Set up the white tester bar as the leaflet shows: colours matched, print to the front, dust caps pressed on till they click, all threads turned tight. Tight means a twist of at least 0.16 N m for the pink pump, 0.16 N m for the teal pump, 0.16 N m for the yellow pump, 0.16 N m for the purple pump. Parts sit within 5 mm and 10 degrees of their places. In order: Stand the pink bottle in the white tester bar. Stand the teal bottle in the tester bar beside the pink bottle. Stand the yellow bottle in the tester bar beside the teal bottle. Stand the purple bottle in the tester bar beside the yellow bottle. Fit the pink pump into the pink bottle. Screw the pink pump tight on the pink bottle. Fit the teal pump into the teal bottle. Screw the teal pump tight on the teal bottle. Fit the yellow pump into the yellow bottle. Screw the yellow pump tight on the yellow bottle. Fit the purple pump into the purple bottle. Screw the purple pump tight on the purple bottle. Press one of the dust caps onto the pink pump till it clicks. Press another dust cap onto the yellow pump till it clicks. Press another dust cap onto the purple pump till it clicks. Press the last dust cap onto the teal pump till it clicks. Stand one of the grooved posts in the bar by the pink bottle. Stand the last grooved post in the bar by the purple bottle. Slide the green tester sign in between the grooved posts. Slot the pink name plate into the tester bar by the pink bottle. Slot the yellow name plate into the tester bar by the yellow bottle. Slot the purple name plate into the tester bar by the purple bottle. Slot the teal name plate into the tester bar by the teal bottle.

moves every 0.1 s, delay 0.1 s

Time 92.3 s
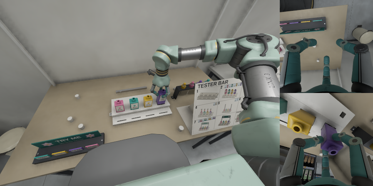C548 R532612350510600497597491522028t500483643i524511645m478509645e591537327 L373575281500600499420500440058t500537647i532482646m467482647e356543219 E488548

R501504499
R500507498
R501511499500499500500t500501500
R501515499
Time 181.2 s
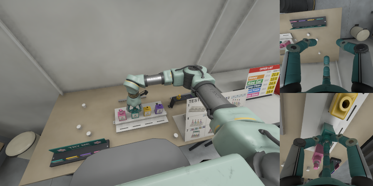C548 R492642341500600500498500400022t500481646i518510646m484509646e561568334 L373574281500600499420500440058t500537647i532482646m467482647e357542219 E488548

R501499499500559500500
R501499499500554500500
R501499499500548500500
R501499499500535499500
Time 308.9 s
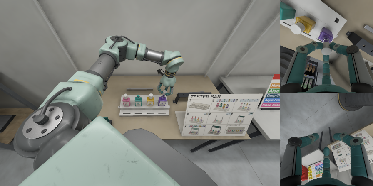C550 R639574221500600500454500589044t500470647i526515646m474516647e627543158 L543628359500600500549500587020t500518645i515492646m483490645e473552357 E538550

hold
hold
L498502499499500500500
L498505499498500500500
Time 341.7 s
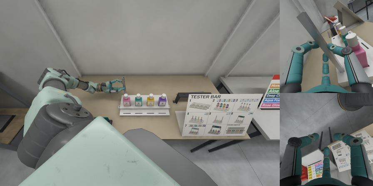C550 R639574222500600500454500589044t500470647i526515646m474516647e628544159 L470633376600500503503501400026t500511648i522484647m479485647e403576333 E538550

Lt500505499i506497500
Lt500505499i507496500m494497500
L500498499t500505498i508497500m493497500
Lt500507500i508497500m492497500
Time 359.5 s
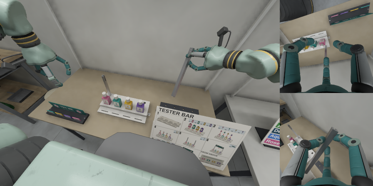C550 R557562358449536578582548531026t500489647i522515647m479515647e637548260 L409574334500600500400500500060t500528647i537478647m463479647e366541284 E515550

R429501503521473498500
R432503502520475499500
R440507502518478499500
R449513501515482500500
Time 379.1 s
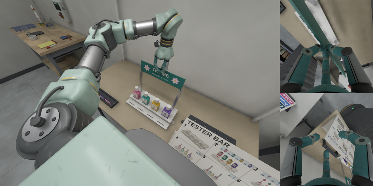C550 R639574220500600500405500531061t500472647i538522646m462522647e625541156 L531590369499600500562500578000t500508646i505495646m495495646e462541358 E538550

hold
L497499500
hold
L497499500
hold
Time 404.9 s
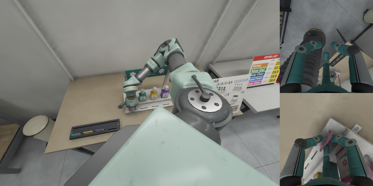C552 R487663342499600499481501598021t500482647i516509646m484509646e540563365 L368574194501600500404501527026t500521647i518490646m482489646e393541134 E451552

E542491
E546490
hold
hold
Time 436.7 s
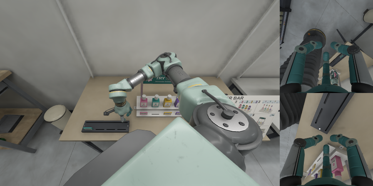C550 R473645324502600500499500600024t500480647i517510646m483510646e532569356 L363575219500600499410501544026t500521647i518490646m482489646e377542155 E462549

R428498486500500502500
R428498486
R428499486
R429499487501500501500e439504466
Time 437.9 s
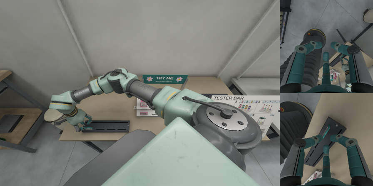C550 R415652313501600500500500600024t500480647i517510646m483510646e481575331 L364574219500600500410501544026t500521647i518490646m482489646e377542156 E462549

hold
hold
hold
hold
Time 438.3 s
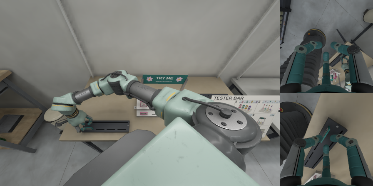C550 R414653313501600500500500600024t500480647i517510646m483510646e481576331 L364575219500600500410501544026t500521647i518490646m482489646e377542156 E462549

hold
R503498500
R504498500
hold
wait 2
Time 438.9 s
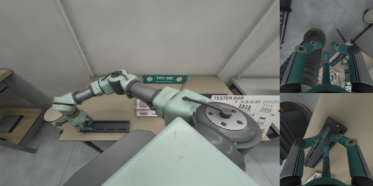C550 R415653313501600500500500600024t500480647i517510646m483510646e481576331 L364574219500600500410501544026t500521647i518490646m482489646e377542156 E462549

R501505499
R502512499
R502519499
R502521500500500501500
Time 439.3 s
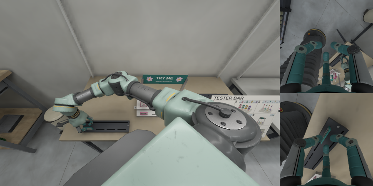C550 R415656313501600500500500600024t500480647i517510646m483510646e481578330 L364574219500600500410501544026t500521647i518490646m482489646e377542156 E462549

R502518500
R502513500
hold
hold
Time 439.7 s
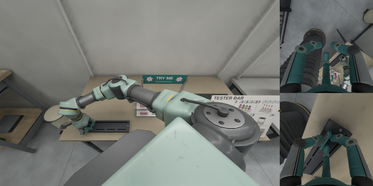C550 R415663313500600500500500600024t500480647i517510646m483510646e481582329 L364574219500600500410501544026t500521647i518490646m482489646e377542156 E462549

hold
Rt500505500i496498500m503499500
Rm504498500
Rt500505500i496498500m504498500
Rt500505500i496498500m504498500
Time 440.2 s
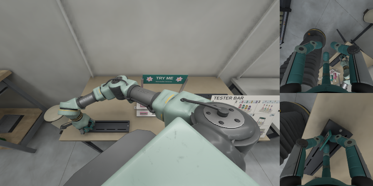C550 R415663313500600500500500600018t500484647i515508647m485509646e481582328 L364574219500600500410501544026t500521647i518490646m482489646e377542156 E462549

Rt500505500i496498500m504498500
Rt500505500i496498500m504498500
Rt500501500i495497500m504497500
Ri495497500m504497500
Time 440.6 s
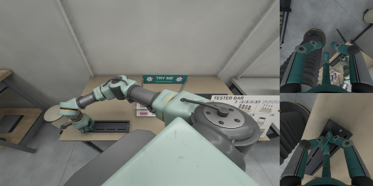C550 R415663313500600500500500600008t500489647i511507647m489507647e481582328 L364574219500600500410501544026t500521647i518490646m482489646e377542156 E462549

Ri495496499m505497499
Ri495496499m505497499
Rt500507497i494496496m506496497
Rt500516492i485490489m514491490
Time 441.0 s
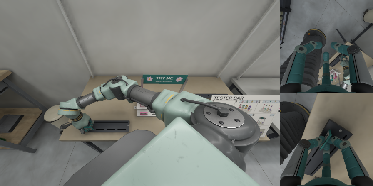C550 R415663313500600500500500600004t500487648i507504648m493505647e481582328 L364574219500600500410501544026t500521647i518490646m482489646e377542156 E462549

Rt500523486i476486480m522486481
Rt500523485i476485479m523485480
Rt500522486i477485480m522486481
R502493500t500521487i476485480m523486481
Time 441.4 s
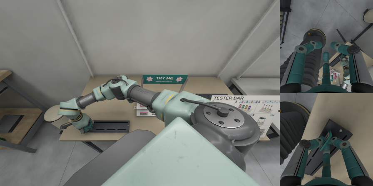C550 R415663313500600500500500600000t500490646i505504646m494504646e481582328 L364575219500600500410501544026t500521647i518490646m482489646e377542156 E462549

R502487500
R503476500
R505469501e502485509
R511469502
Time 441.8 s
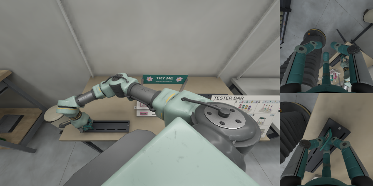C550 R415658313500600500500500600000t500490646i505504646m495504646e481580330 L364575219501600500410501544026t500521647i518490646m482489646e377542156 E462549

R520474504
R533484508
R544491511
R557497514
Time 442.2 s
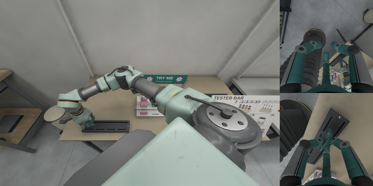C550 R424649315499600500500500600000t500490646i505504646m495504646e487574337 L364574219501600500410501544026t500521647i518490646m482489646e377542156 E462549

R565498516
R571498517e559500529
R572499517
R571499517
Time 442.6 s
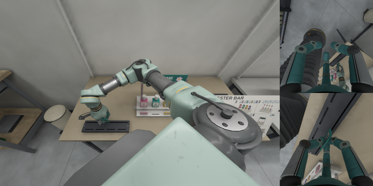C550 R447649321499600500500500600000t500490646i505504646m495504646e506573349 L364574219501600500410501544026t500521647i518490646m482489646e377542155 E462549

R571499517
R571499517
R571499517
R571499517
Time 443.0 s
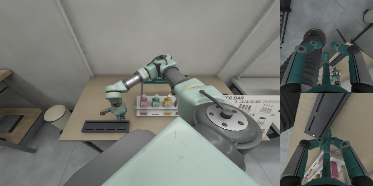C550 R473649328499600500500500600000t500490646i505504646m495504646e532571356 L363574219501600500410501544026t500521647i518490646m482489646e377542155 E462549

R571499517
R571499517
R571499517
R571499517
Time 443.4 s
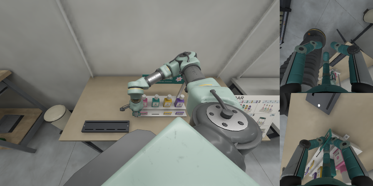C550 R499649334499600500500500600000t500490646i505504646m495504646e559568355 L363574219501600500410501544026t500521647i518490646m482489646e377542155 E462549

R570499517
R564499515
R554501513
R537508508
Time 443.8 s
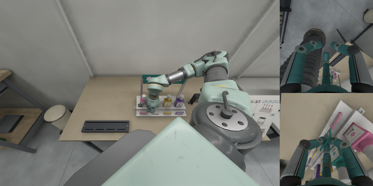C550 R523649340499600500500500600000t500490646i505504646m495504646e585562346 L363574219500600500410501544026t500521647i518490646m482489646e376542156 E462549

R522516505501500499500
R509521502
R503521501
R500514499
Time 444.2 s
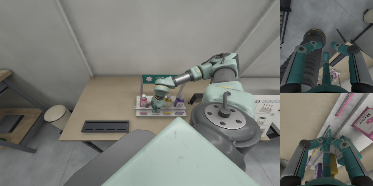C550 R531655343500600500499500600000t500490646i505504646m495504645e593562342 L363574219500600499410501544026t500521647i518490646m482489646e376542156 E462549

hold
hold
hold
hold
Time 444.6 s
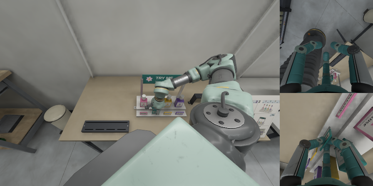C550 R531658342500600501500499600000t500490646i505504646m495504645e592563342 L363574219500600499410501544026t500521647i518490646m482489646e376542156 E462549

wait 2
R500499500
R499499499
hold
R500499499
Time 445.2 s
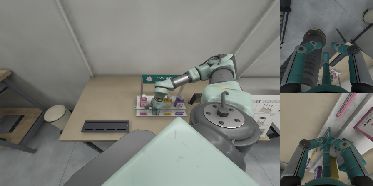C550 R531658342500600501500499600000t500490646i505504646m495504645e592564342 L363574219500600499410501544026t500521647i518490646m482489646e376542156 E462549

hold
hold
R501502499499500501500
R502504499497500501500
R502506499
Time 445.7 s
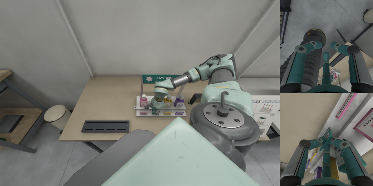C550 R530658342500600500500500600000t500490646i505504646m495504646e591564342 L363574219500600499410501544026t500521647i518490646m482489646e376542156 E462549

R501506500
R500506499
R501506499
R501507499
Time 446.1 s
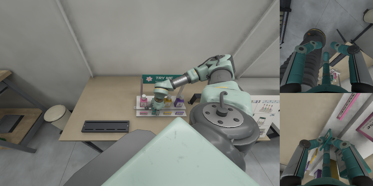C550 R530661342499600498500502600000t500490646i505504646m495504645e591565343 L363574219500600499410501544026t500521647i518490646m482489646e376542156 E462549

R501507500
hold
R501501499
hold
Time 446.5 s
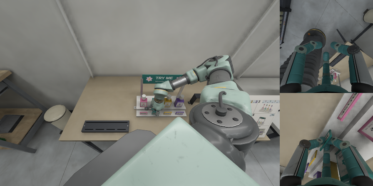C550 R530663342499600498499502600000t500490646i505504646m495504645e590566343 L363574219500600500410501544026t500521647i518490646m482489646e376542156 E462549

hold
Rt500511494i487492491m512492491
Rt500499500i499500500m501500500
Rt500499500i501501500m499501500
Rt500498500i502501500m498501500
Rt500497499i503501499m497501499
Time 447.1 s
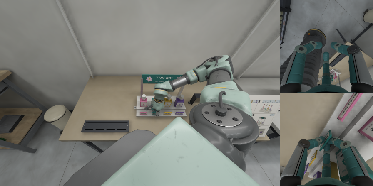C550 R531663342499600498500502600004t500488647i507506647m493506646e590566343 L363574219500600499410501544026t500521647i518490646m482489646e376542156 E462549

Rt500493500i507503500m494503500
Ri508503500m493503500
Rt500498500m495502501
Rm497501501
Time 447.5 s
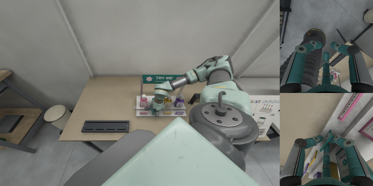C550 R531663342499600498499502600017t500481647i513508646m487508646e590566343 L363574219500600499410501544026t500521647i518490646m482489646e376542156 E462549

hold
hold
hold
hold
R501493500m499500500
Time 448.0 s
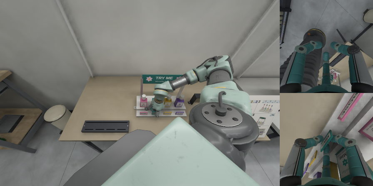C550 R531663342499600498500502600019t500482646i515509646m485509647e590566343 L363574219500600499410501544026t500521647i518490646m482489646e376542156 E462549

R501486499
R500471499500502500500
R500458499500503500500
R500443500500507500500
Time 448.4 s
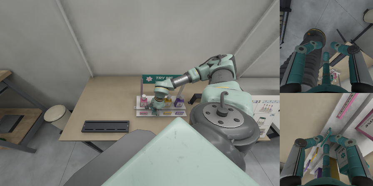C550 R531657342499600498501502600020t500482646i515509646m484509647e592564342 L363574219500600499410501544026t500521647i518490646m482489646e376542156 E462549

R501434500500510500500
R501430499500514499500
R501429499500516499500
R500429499500518499500
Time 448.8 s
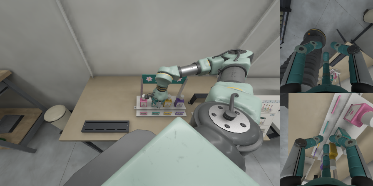C550 R530633342499600499514501599020t500482646i515509646m484509647e598556338 L363574219500600499410501544026t500521647i518490646m482489646e376542156 E462549

R500428500500519500500
R500428500500520500500
R501428500500521499500
R501429499500521499500e492481505
